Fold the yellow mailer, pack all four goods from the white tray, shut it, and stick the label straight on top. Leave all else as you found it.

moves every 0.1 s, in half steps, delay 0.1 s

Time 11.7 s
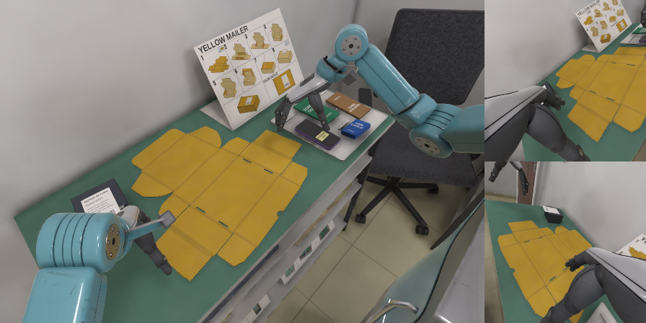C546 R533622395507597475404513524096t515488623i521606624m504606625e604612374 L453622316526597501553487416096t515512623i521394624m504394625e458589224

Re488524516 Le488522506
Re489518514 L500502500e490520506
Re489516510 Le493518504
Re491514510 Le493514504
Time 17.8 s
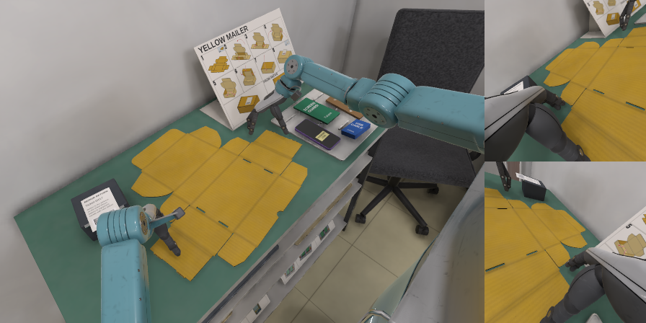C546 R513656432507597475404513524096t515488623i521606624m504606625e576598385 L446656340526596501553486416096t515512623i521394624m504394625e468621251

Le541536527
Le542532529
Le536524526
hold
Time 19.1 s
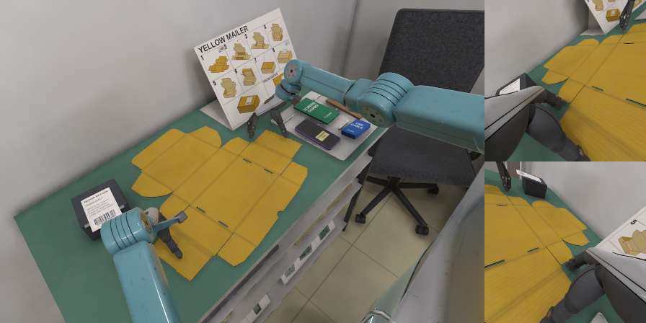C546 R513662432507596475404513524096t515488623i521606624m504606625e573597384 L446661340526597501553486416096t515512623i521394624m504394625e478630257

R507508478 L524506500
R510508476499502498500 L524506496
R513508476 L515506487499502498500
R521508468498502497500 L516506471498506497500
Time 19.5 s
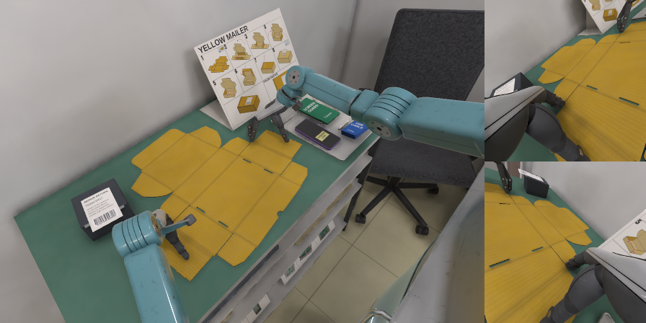C546 R514662428506597476404512525096t515488623i521606624m504608625e582609383 L450662340525597502553488416096t515512623i521394624m504391625e480632255

R531506457498504497500m500497501 L523504457498508497500m500503501
R539506444498506497500 L530504445498508497500m500505501
R541506437498506497500m501495502 L534504437499510498500
R544506435495506496500 L534504434497512500500m499505501
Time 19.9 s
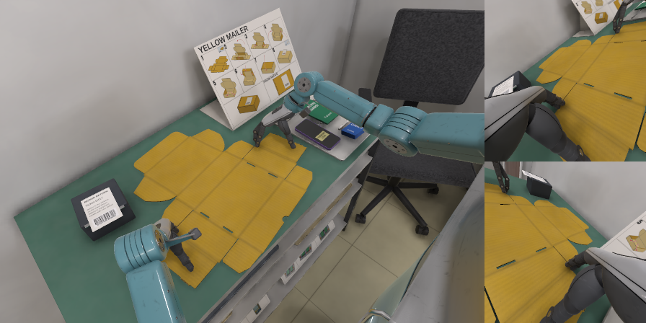C546 R519662420505597476405512528096t515488623i521606624m504609625e593619380 L454662332526597501549488414096t515512623i521394624m505391625e481634248

R544506435495506496500m500495501e569534480 L536504436496512498500
R544508435498506497500 L532504441498510497500
R544508435498506497500 L526504450496508498500m499504502
R544506435497508495500m499496501 L518504463496506498500
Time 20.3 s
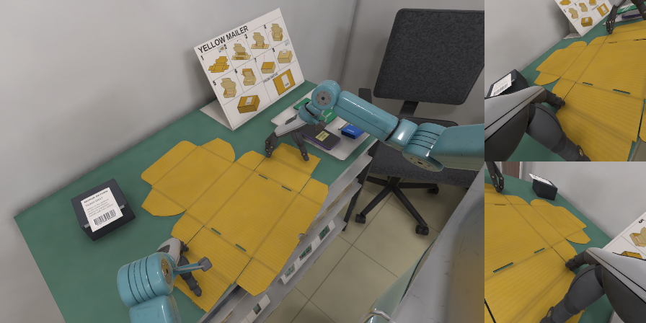C546 R529662405503597476406511533096t515488623i521606624m505606625e611629374 L462662318525597499541488410096t515512623i521394624m504393625e484637232

R541506437497506495500 L513504476
R537506442495506496500m500497501
R534506447495504496500 L504506495
R524508461498502497500m501499501 Lm500503500
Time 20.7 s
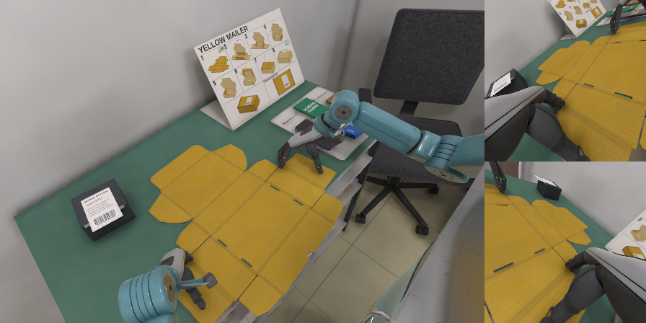C546 R537662393502597475408512538096t515488623i521606624m503605625e622632368 L464662314525597498540488409096t515512623i521394624m504394626e485637229

R514508475498502497500
R508508484
hold
hold
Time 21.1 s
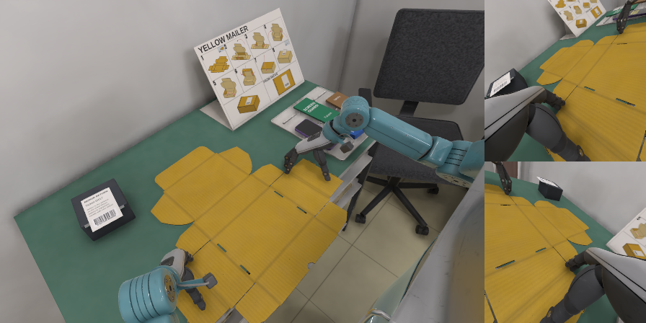C546 R539662389501597475409511540096t515488623i521606624m504607625e625633367 L464662314525597498540488409096t515512623i521394624m504394625e485637229

hold
Le516512513
Le536524531
Lm500503501e549530541
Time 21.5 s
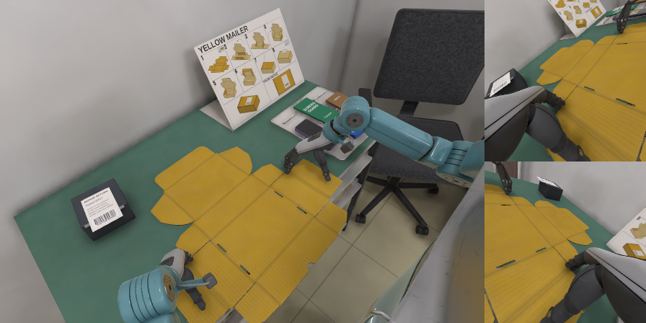C546 R539662389501597475409512540096t515488623i521606624m504607625e625633367 L464662314525597498540488409096t515512623i521394624m504394625e486638230

Rm501496501 Le551528548
Le550522550
Le550518553
Le542512546
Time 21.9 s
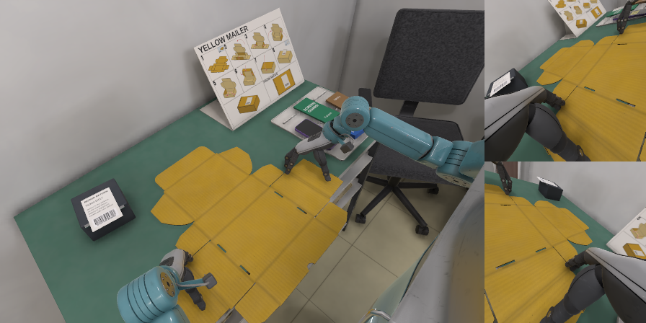C546 R539662389501597475409512540096t515488623i521606624m504607625e625633367 L464662314525597498540488409096t515512623i521394624m504394625e499644242

Rm501496501
hold
hold
R500492500t500505501i500495501m500493500 L514462510499500496500e473492500
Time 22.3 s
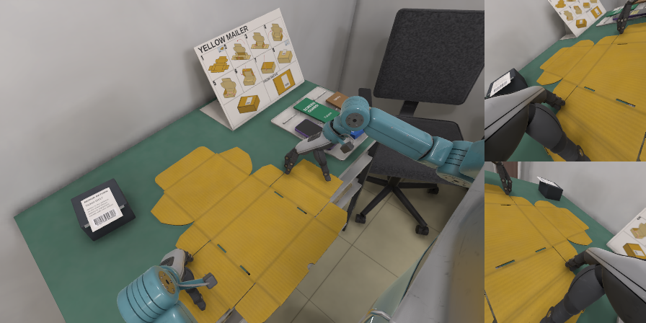C546 R539662389501597475409512540096t515488623i521606624m504607625e625633367 L464662314525597498540488409096t515512623i521394624m504394625e502645245

R499476506495500496500t500510501i500490501m500489500 L532426521503498493500e452482495
R498466514482508498500t500506502i500496501m500497500 L557442533518492485500m501499500e482494478
R497466520467520501500t500516502i500490501m500495500 L585484541535484473500m500498499e534514459
R492470523456528504500t500502500i500498500m500498500 L599506543543480467500m500497499e570526446
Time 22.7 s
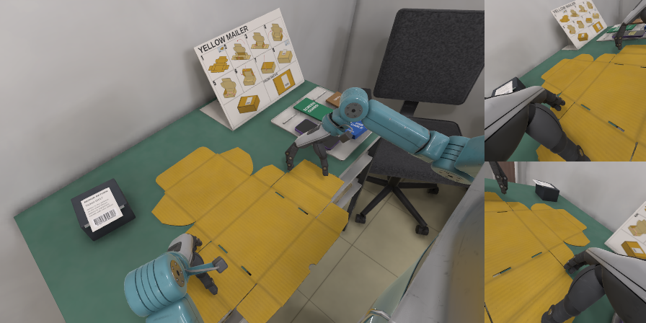C546 R538656391500593462412518544084t515498626i521597626m505598625e621631370 L476652321535593513544495411096t515512623i521394624m504395626e500645240

R487474524452530502500t500500499i500498499m500496500 L599510543546480468500e577520439
R484480526451530503500t500496499i500501500m500499500 L599514543546480468500m500499500e576512434
R480484527451532503500t500514501i500490501m500493500 L599516540546480468500e573506434
R478490528451532503500t500500499i500499500m500499500 L599516540546480468500e571500441
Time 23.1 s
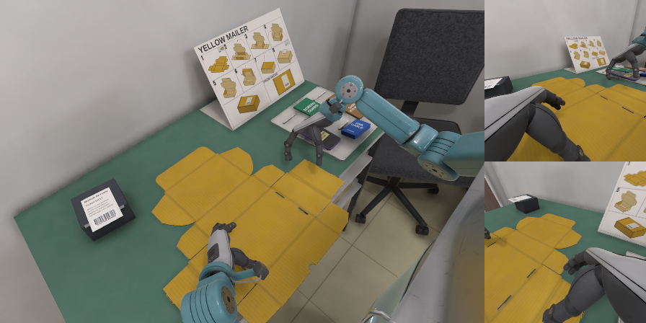C546 R535651395488576436421532553080t515499625i521594626m505595625e616630372 L496653330550576543556510418096t515512623i521394624m504394625e512647231

R477492526452532505500t500505500i500497500m500498500 L599518540546478468500e563496451
R477494526453532503500t500493499i500505499m500503500 L601522539544478469500e551494462
R476496524452530502500 L595524534541480471500e538494478
R476496524451530503500 L558516520526488482500e521496492
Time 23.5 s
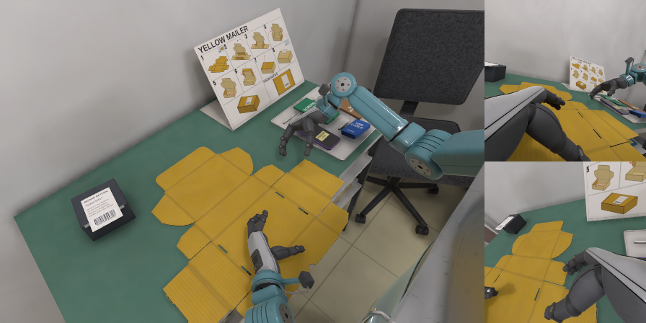C546 R529648400469548418433551555075t515502625i521592626m505593625e608630373 L518656340555544571571519433096t515512623i521394624m504394625e525647220

R476498522451532503500 L520506508510496493500
R476498522452532502500
R474496523453532503500 L500502500503500500500
R475496520452532505500 L502512499511500512500
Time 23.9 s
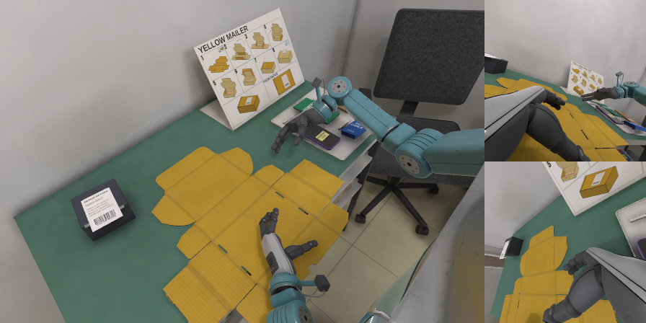C546 R523646405449516416444568547080t515500625i521594625m505594625e602629373 L523657342554535576575521437096t515512623i521394624m504394625e528647219

R477496519451532503500 L503524498519500523500
R474496518451532503500 L502528496521500527500
R475496517455530502500 L502526496521500527500
R486498512471518501500 L503526498520500525500
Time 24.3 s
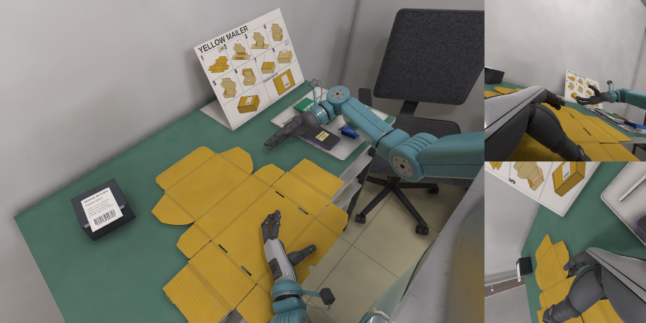C546 R517644410430485430451582531080t515500625i521594625m505594625e598630371 L523661341549533581570540441096t517513623i521394624m504394625e517646218

R490500500 L502524499521500522500
R464502469500502500500 L502514499513500515500t497500500
R433504440
R418504425e480522465
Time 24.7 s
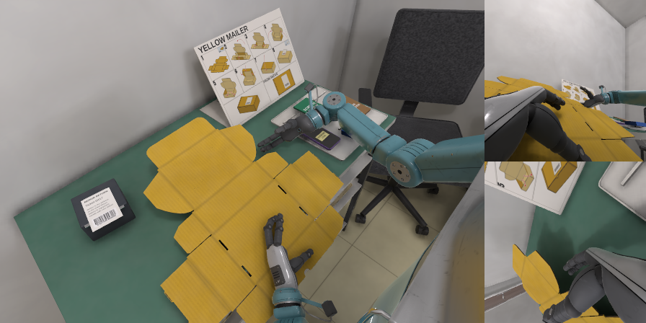C546 R511644406426479436453584527080t515499625i521594625m505594625e596632368 L523665341544530585564556447096t516512623i521394624m504394625e508645221

R422504430e491512480 L498500501498502497500t497500500
R451504458e497506492 L495498503489500488500
R482500485 L493496505481500479500
L495494503477500474500
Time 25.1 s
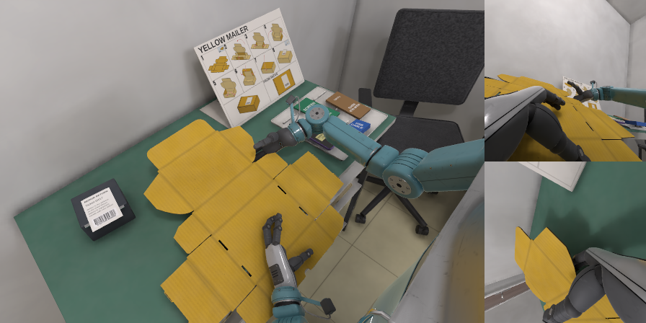C546 R497644395426479436453584527080t515499625i521594625m505594625e593635363 L523665342547532582568546443096t515512623i521394624m504394625e511646220

L495492506476500470500
L492490510468500461500t501500500
L488492511461500454500
L491510504469500463500e564504528
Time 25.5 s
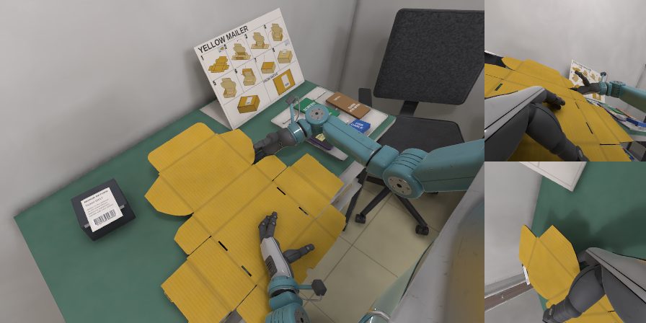C546 R498644395426480436453584527080t515499625i521595625m505594625e593635363 L521662343557535574576512436096t514512623i521394624m506394625e529647222

L496528501479500478500e506502513
L498528501m497499500e491502504
L502522499492500496500m494499500
Ri501497501m500498500 L502518499m492499500
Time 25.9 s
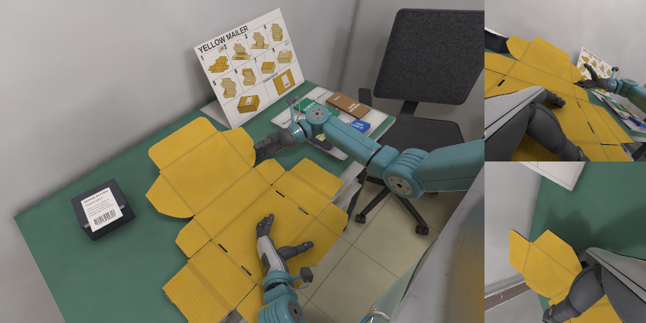C546 R498644395426480436453584527082t515499625i521596625m504596625e593635363 L520664343560534572577501436096t515512623i522394624m511395625e529648223

Rm499497500 Lm491499501
Ri501496501 Lm490499501
Ri500496500m500497500 Lm489499501
Lm489498500
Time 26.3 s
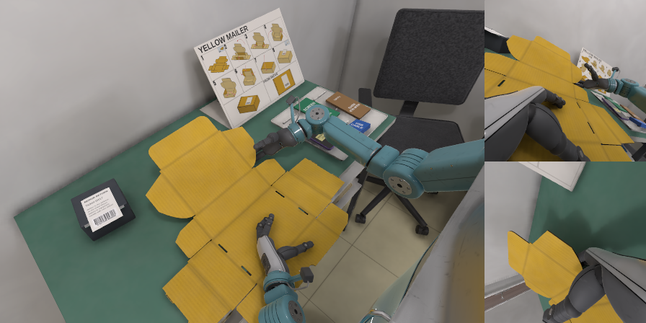C546 R498644395426479436453584527081t515499625i521595626m503596625e593635363 L521664344560534573577501436096t515512623i522394624m511395625e529648223

Rm501497500 Lm488498500
hold
Rm501496500 Lm488498500
R503500498504496502500 Lm488499499
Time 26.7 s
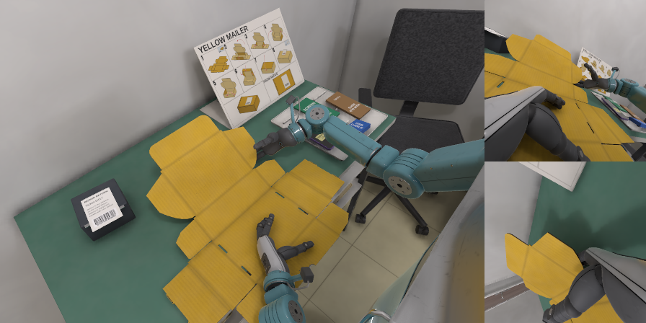C546 R498644395426480436453584527080t515499625i521594625m504595625e593635363 L521664344560534573577501436096t515512623i521394624m508394626e529648223

R519496482519472513500 Lm487499499
R536492465537446525500 Lm487499499
R542498458547434533500 Lm486499500
R539508458553432536500t500499500i500499501m499497500
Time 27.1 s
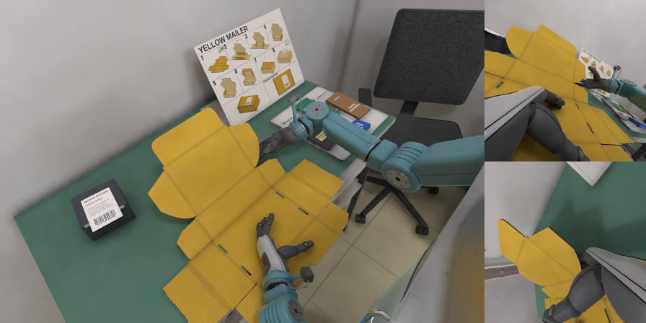C546 R504643389448486416436571528080t515499625i522594625m505595625e592632366 L521664344560534573577501436096t515512623i521394624m507394625e529648223

R536512465554438538500 Lm485498499
R538514471553444541500t500498500i499500501m499499501
R538518474553450544500m499499500 Lm485498499
R537520476551456545500t500497500i499501500m499502500
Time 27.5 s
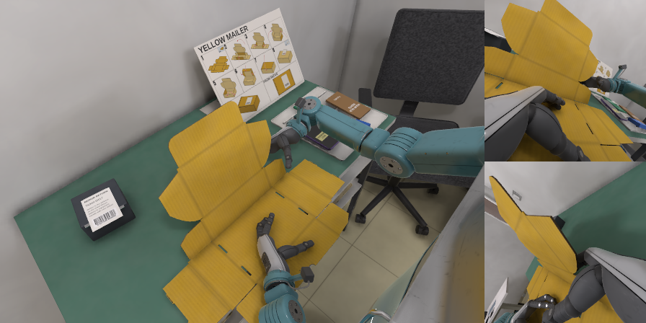C546 R513647382489514402409538516084t515498625i522597626m504596625e588626372 L521663344560534573577502436096t515512623i521394624m505394625e529648223

R537520476540466540500
R537520476529476534500t500497500i499500500m499503500 Lm485498499
R535520477518482526500t500497500i499500501m500503501
R531522481512482521500t500497500i499500501m500503501
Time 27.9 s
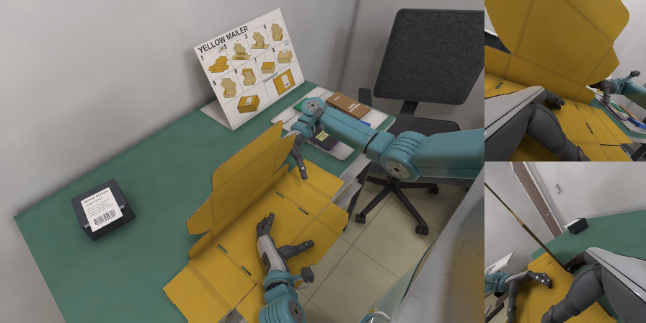C546 R522652377503541409400506500093t515493625i521602625m504601625e593629370 L521663344560534573577502436096t515512623i521394624m504394625e528648223

R527524483506484515500t500498499i500500501m500502500
R521522488502488510500t500501500
R502506499499498498500t500507502i500496501m500496501 Lm485498498
R478488511495510486500m500495501
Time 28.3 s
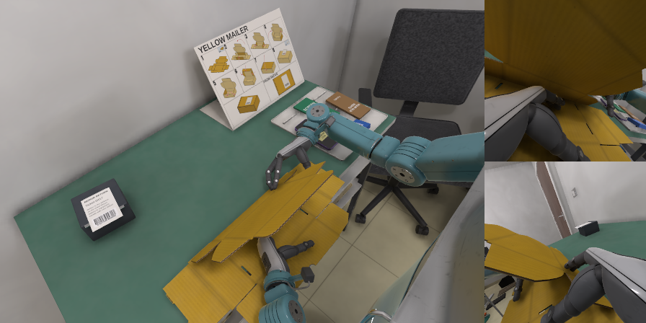C546 R526654375506544411400498492093t515494625i521599626m504605625e595631369 L521663344560534573577502436096t515512623i521394624m504394625e528648223

R462480519489518474500 Lm485498498
R458480524481522467500m500498500
R454482528468528459500
R450486530457536452500
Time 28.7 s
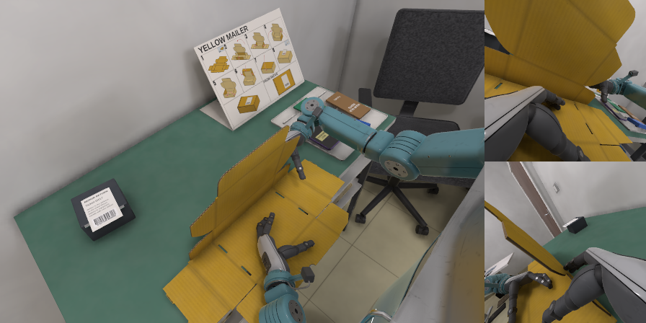C546 R518649379500530405403521507084t515499626i520596627m504601626e589626372 L521663344560533573576502436096t515512623i521394624m504394625e528648223

R450490533448544451500
R454494532448546454500
R471498521466532473500t500501500i500502500 Lm486498499
Rt500502500i500501500m500499500
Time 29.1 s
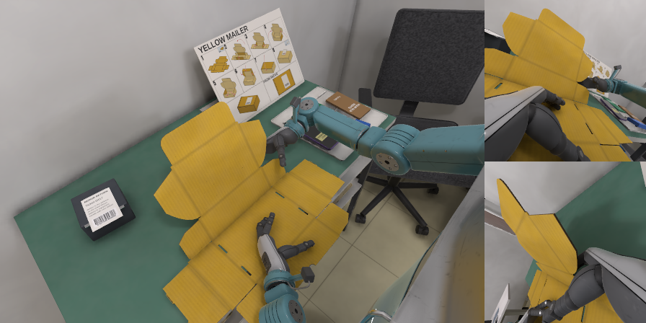C546 R508646385476500403418554520084t515500626i520596627m504601626e585624372 L521663344560534573576502436096t515512623i521394624m504394625e528648223

R498500501499502498500t500503500i500499500
Rt500504500i500497500m500498500
R498502501t500505500i500496500m500497500
Rt500504500m500497500
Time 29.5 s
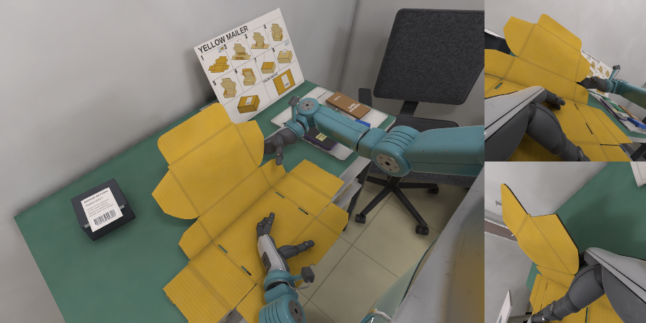C546 R508646385475500403419555521077t515505626i520594627m504598626e586625372 L521663344560534573576502436096t515512623i521394624m504394625e528648223

Rt500503500i500497500m500497500 Lm486497500
Rt500503500i500497500m500497500
Ri500497500
Rt500503500i500497500m500498500
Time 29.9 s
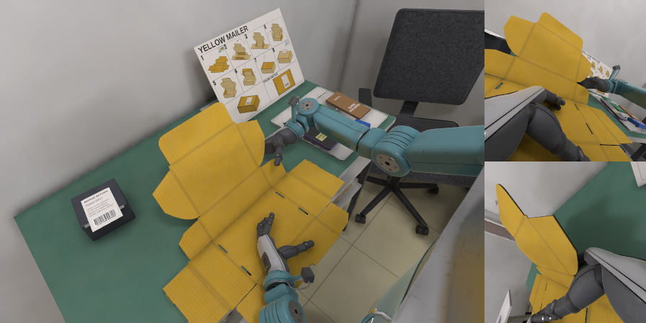C546 R508646385475500403419554521071t515508626i520592627m504595626e586625372 L521663344560534573577502436096t515512623i521394624m504394626e528648223

Rt500502499i500497500m500498500 Lm485497498
R505506504506506501500t500502499
R524520513520522501500t500489499i501504499m500501500
R540530518533536501500t500489499m500501500
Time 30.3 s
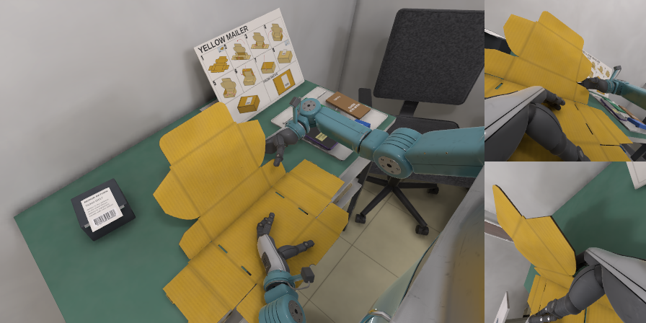C546 R510648386469507405420553530069t515508625i521590626m504593626e591629370 L521663344560533573577502436096t515512623i521394624m504394626e528648223

R546530517538540502500 Lm486496498
R547530511538540502500
R551528506537540504500 Lm486497498
R554514494532534504500
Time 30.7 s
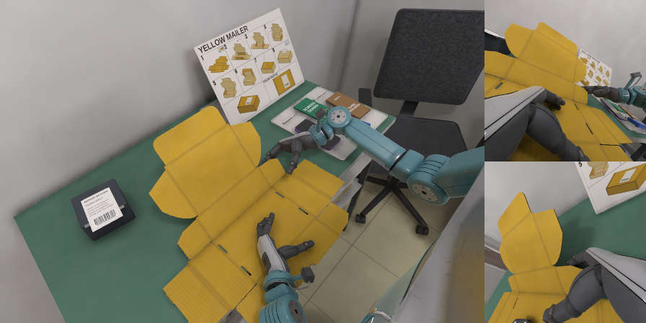C546 R520656389442531425434537566079t515500625i521594626m504594625e612641357 L521663344560533573577502436096t515512623i521394624m504394625e528648223

R549488473517518503500
R539468458 Lm486497498
R523466449
R508472445500498500500i500498500
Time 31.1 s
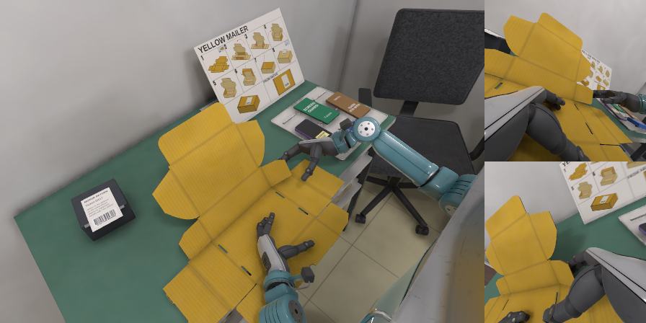C546 R528652383436536432440531574080t515500625i521596625m504594626e623643348 L521663344560533573576502436096t515512623i521394624m504394625e528648223

R490478444
R472484446i500497500
R455494451i500497500
R447504459 Lm486497499
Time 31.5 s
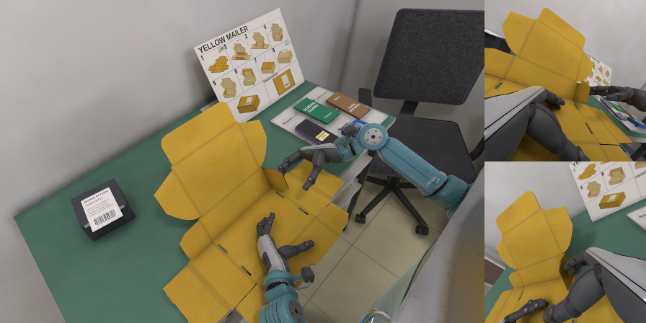C546 R525648371436536432440531574080t515500625i521595625m504594626e625645343 L521663344560534573576502436096t515512623i521394624m504393625e528648223

R444510473
R446516486
R451524496
R475514503i500501500
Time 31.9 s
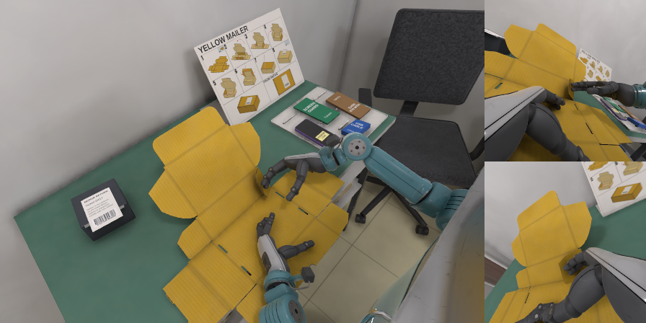C546 R512651366436536432439531573079t515500625i521593625m504594625e615647341 L521663344560534573576502436096t515512623i521394624m504394625e528648223

R527486508
R573470524
R593482559
R580496576
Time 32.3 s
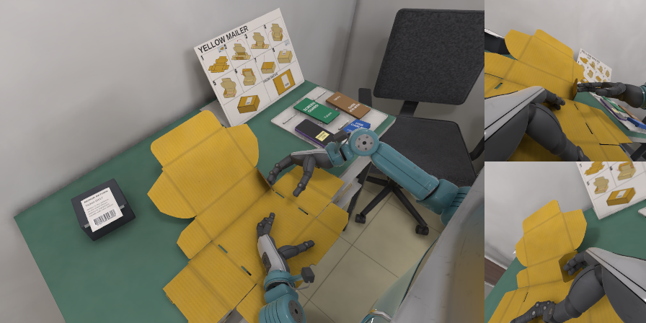C546 R524647372436536432440531573079t515500625i521594625m504594626e625645344 L521663344560534573576502436096t515512623i521394624m504393625e528648223

R543500548
R510500515
hold
hold
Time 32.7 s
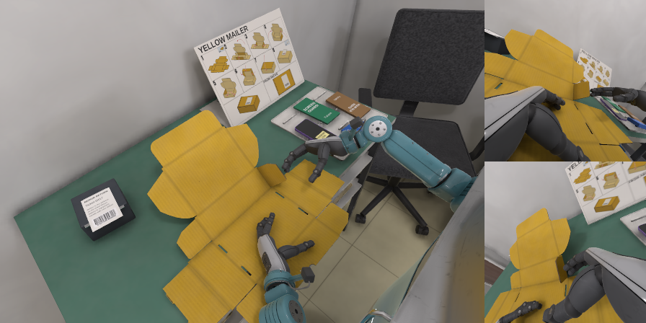C546 R530647378436536432439531573079t515500625i521594625m504594625e628643346 L521663344560533573576502436096t515512623i521394624m504394625e528648223

R498502501
hold
hold
R497504502
hold
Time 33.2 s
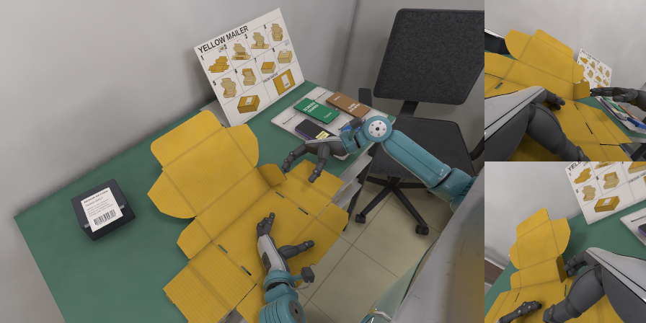C546 R530647378436536432439531573079t515500625i521594625m504594625e628643346 L521663344560534573576502436096t515512623i521394624m504394625e528648223

R498502501
hold
R502500499 Lt500494501i500501500m491500499
R523506469500496507500 L494514499489502498500t500488501i500507501m498507500e494500502
R552512432502494516500e552504422 L490500500488508504500t500485501i500512501m499512500e472500502
